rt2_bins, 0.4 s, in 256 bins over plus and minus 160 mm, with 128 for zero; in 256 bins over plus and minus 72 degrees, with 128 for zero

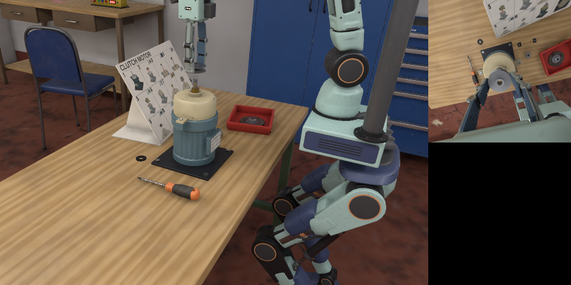R 422 207 318, -1 0 -100, -1 -100 0, 57. Base. Camera -41 1136 606, 35 -82 -46, -91 -41 4

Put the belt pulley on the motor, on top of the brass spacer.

0 128 128 124 128 128 128 168 128 128 128
